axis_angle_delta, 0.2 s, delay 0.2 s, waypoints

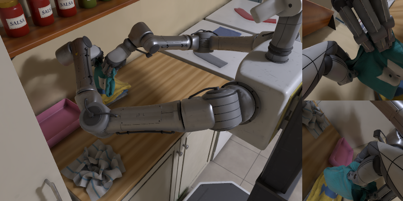R 671 178 221, 44 10 -89, 2 99 12, 3, tips 18 45 133, 20 64 135, 7 63 135, -11 58 132. L 779 177 221, 38 -28 -88, 2 95 -30, 0, tips 18 -48 132, 20 -65 136, 7 -63 135, -11 -56 132. Base. Camera -123 761 915, 51 -54 -67, -73 -68 0

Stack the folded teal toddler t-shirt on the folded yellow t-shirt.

right position: 1.8 1.7 0.0; rotation: 0.48 -0.87 0.07 1.1; gripper: 0.0; thumb: 0.4 3.3 -1.7; index: 0.2 -2.2 -1.0; middle: -0.1 -1.2 -0.6; ring: 0.0 0.1 0.0
left position: 1.8 1.7 0.0; rotation: 0.74 0.65 -0.14 1.6; gripper: 0.0; thumb: 0.4 -3.0 -1.6; index: 0.1 2.5 -1.1; middle: -0.1 1.1 -0.5; ring: 0.0 -0.1 0.0
base: 0.1 0.1 0.0
